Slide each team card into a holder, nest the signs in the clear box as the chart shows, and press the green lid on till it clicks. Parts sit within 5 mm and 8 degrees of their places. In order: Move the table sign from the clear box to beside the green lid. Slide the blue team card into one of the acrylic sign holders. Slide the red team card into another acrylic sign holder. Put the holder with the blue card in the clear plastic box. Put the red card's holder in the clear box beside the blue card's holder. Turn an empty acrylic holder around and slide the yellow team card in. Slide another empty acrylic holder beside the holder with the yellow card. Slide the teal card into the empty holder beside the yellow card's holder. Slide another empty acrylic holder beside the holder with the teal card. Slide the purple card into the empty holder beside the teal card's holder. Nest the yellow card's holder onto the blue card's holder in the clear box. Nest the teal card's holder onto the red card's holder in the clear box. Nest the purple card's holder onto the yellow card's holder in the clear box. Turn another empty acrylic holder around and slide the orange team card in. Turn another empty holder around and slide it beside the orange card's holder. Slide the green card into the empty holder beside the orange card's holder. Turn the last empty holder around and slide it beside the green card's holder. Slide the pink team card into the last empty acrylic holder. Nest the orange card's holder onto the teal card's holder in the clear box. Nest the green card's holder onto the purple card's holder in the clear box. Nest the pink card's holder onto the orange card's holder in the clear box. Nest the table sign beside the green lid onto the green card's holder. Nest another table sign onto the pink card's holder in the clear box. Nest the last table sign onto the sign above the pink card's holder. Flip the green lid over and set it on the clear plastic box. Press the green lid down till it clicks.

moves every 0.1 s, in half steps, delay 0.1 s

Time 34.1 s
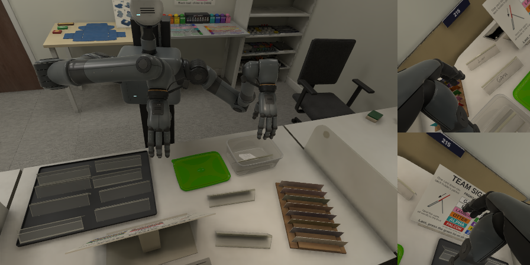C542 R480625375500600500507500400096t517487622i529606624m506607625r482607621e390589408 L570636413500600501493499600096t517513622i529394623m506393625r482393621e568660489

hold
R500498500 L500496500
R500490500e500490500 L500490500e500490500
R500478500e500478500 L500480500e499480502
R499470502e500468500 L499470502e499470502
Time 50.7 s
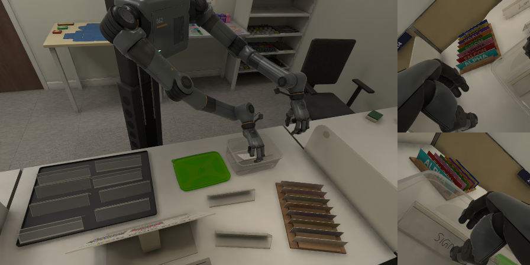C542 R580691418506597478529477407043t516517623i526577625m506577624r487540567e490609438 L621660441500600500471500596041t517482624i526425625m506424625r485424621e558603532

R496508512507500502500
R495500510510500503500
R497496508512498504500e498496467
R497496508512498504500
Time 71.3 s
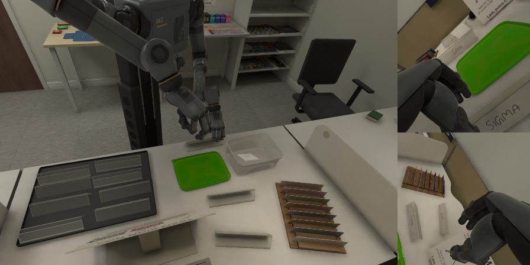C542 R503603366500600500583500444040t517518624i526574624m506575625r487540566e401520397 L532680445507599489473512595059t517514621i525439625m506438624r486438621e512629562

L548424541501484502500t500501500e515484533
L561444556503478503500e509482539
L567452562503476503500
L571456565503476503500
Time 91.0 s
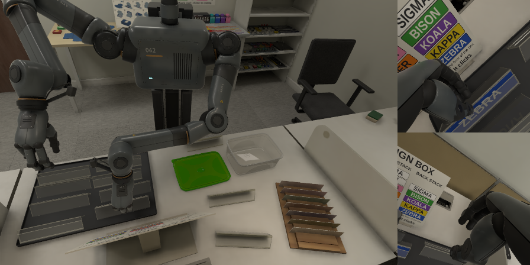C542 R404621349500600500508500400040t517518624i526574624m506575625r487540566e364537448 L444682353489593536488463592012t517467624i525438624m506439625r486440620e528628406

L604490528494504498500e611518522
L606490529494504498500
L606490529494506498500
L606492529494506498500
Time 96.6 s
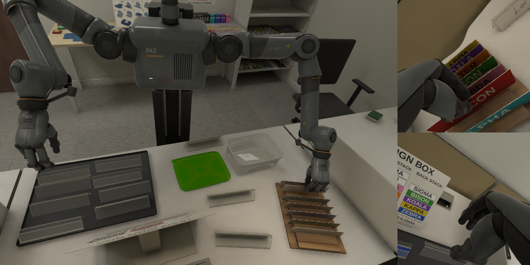C542 R404621349500600500508500400040t517518624i526574624m506575625r487540566e364537448 L626680377500600500507500600000t517460624i524445624m506446625r487447621e606569458

L444456497504496501500t501487496i499506498
L412484494506496502500i499507497m500504498
L393498494508496502500t501489496
L391500493508496502500
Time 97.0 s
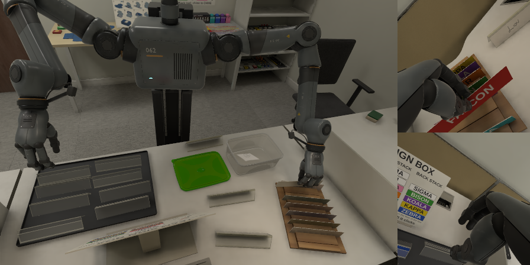C542 R404621349500600500508500400040t517518624i526574624m506575625r487540566e364537448 L609674376499600504504496600000t517458623i524445624m506446625r487448621e605562461

L390500495508496502500
L390500495508496502500
L389500493508496502500
L391502493508496502500
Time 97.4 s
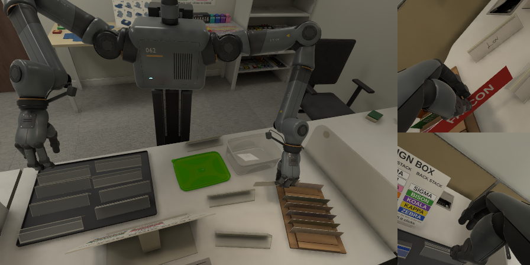C542 R404621349500600500508500400040t517518624i526574624m506575625r487540566e364537448 L586674375498599510501490600000t517458623i524445624m506446625r487448621e605564459

L391500493508496502500e507538485
L391500493508494500500e507550479
L393502494508494500500e505556470
L390498491506496502500e502556461
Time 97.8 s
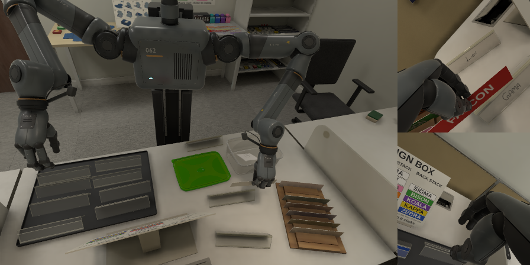C542 R404621349500600500508500400040t517518624i526574624m506575625r487540566e364537448 L562674374497599516497484599000t517458623i524445624m506446625r487448621e606574454

R500500500 L392500491508496502500
L391500493508496502500
L391498493508496502500
L391498493508494500500
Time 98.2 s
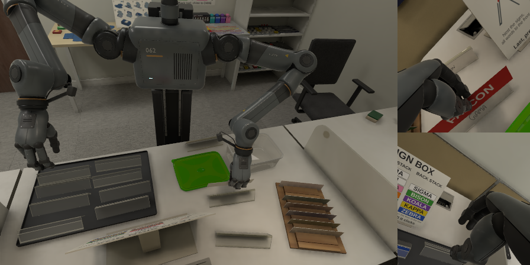C542 R404621349500600500508500400040t517518624i526574624m506575625r487540566e364537448 L538673372495598521494479598000t517458623i524445624m506446625r487448621e604589444

L392500491508494500500
L392500491506496502500e454568427
L391500493506496502500e446558425
L391500493508494502500t502489496r500502499
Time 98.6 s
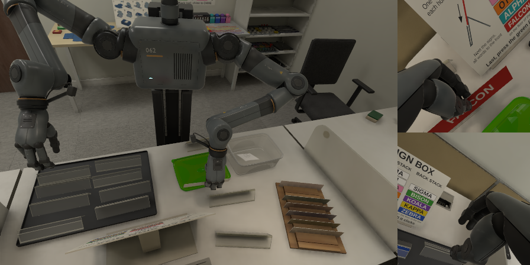C542 R404621349500600500508500400040t517518624i526574624m506575625r487540566e364537448 L515673371493596526491474596000t517458623i524445624m506446625r487448621e595604428

L389498493508494502500
L389498493508496500500
L391500493508496500500
L393502494508496502500e413530442
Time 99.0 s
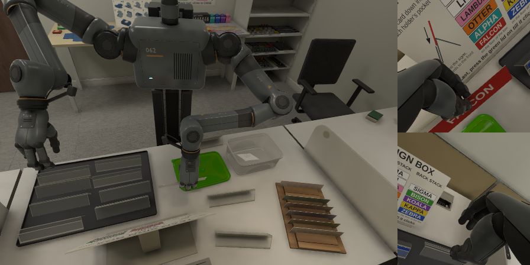C542 R404621349500600500508500400040t517518624i526574624m506575625r487540566e364537448 L491673370492595532487468594000t517458623i524445624m506446625r487448620e578615413

L391504493506496502500e408524446
L393506494506494502500e404522453
L391506493508494502500e401518461
L391506493508496502500e399512469
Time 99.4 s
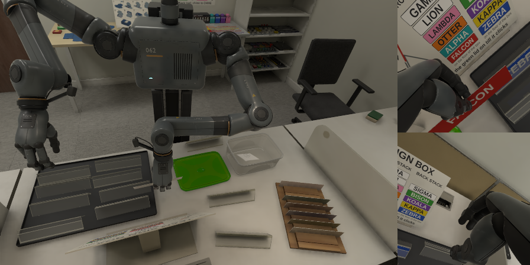C542 R404621349500600500508500400040t517518624i526574624m506575625r487540566e364537448 L468674369490592537484462591000t517458623i524445624m506446625r487448620e557619403

L391508493506496502500e396508476
L395508495506494502500e399500481
L406506494505494504500e410488480
L422504495505496504500e426486488
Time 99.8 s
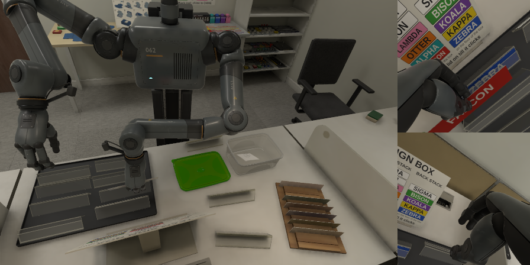C542 R404621349500600500508500400040t517518624i526574624m506575625r487540566e364537448 L445675368488590541481457588000t517458623i524445624m506447625r487448620e535619398

L457502497
L486500498
hold
hold
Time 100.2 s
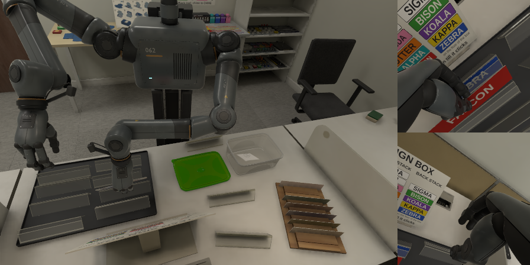C542 R404621349500600500508500400040t517518624i526574624m506575625r487540566e364537448 L439676368487590542481456588000t517458623i524445624m506447625r487448620e529618397

hold
hold
L496508513492502500500
L492518525486506498500
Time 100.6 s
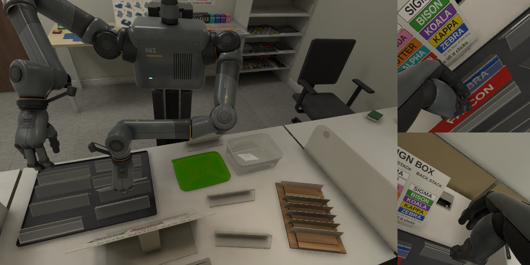C542 R404621349500600500508500400040t517518624i526574624m506575625r487540566e364537448 L439676368487591540481458589000t517458623i524445624m506447625r487448620e530618398

L496522520490506499500
L501520504496502499500
L503516497
L501514496
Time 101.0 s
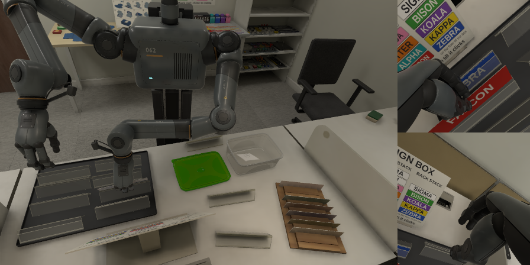C542 R404621349500600500508500400040t517518624i526574624m506575625r487540566e364537448 L439681370489593536483463591000t517458623i524445624m506447625r487448620e530620399

L501510496t501490496
L501508498
L500508500
L499508502
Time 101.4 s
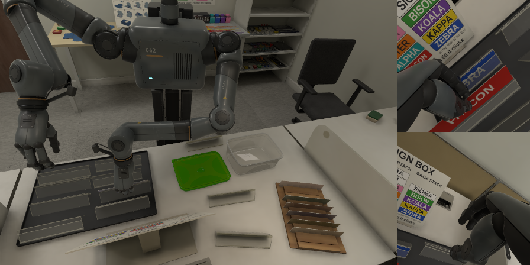C542 R404621349500600500508500400040t517518624i526574624m506575625r487540566e364537448 L439683370489593536483462591000t517459623i524445624m506447624r487448620e529620399

L499510504
L498510506
L498508508
L498506508
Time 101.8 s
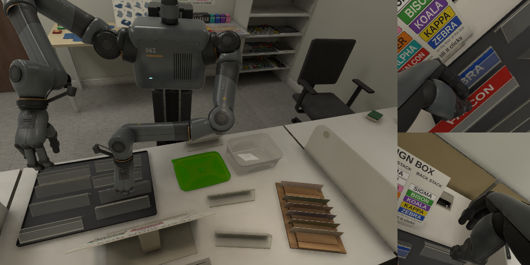C542 R404621349500600500508500400040t517518624i526574624m506575625r487540566e364537448 L438685371489593536483463591000t517459623i524445624m506447624r487448620e529621400

L497506510
L499504510
hold
hold
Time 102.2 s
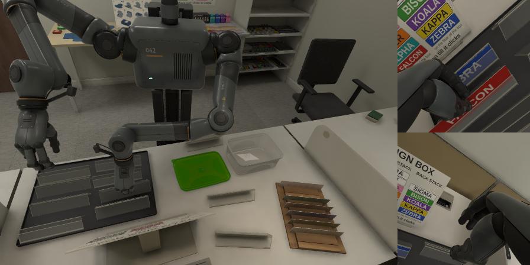C542 R404621349500600500508500400040t517518624i526574624m506575625r487540566e364537448 L438686372489593536483463591000t517459623i524445624m506447624r487448620e529622400

L500500500
hold
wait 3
L499498502
hold
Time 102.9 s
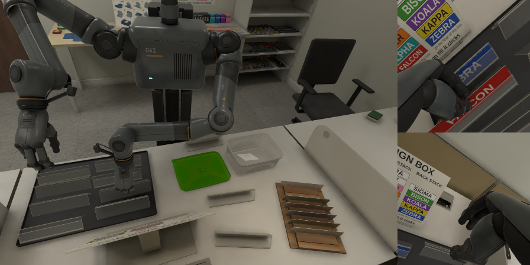C542 R404621349500600500508500400040t517518624i526574624m506575625r487540566e364537448 L438686372489593536483462591000t517459623i524445624m506447624r487448620e529622401

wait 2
Lt501495499i500503499m500502499r500501500
L500498500t501500500i500501500m500501500r500501500
L500496500t500501500i500499500m500499500r500499500
L500496500t500501500i500498500m500498500r500498500
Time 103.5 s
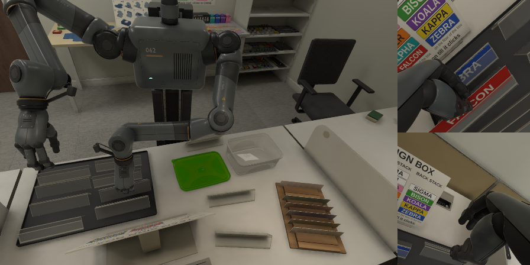C542 R404621349500600500508500400040t517518624i526574624m506575625r487540566e364537448 L438685373489593536483462591000t517460624i524444625m506446625r487448620e529622400

L502496501t500502500i500498500m500497500r500497500
L503494499t500502500i500497500m500497500r500496500
L506480494t500508500i501493500m500493500r499492500
L517466486498500499500i500495500r499492500e517484486
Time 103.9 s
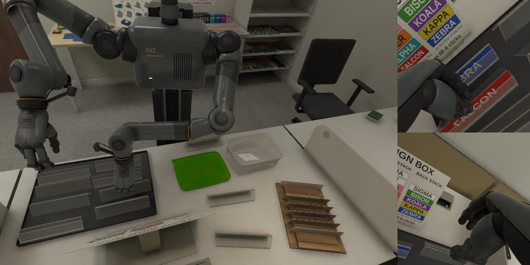C542 R404621349500600500508500400040t517518624i526574624m506575625r487540566e364537448 L439683372489593536483463591006t517464624i525440624m506442625r487443620e530621400

L544464486490500497500m500495500e544482486
L573466489483500495500m500498500r500497501
L588468494481500494500
L590468494481500492500
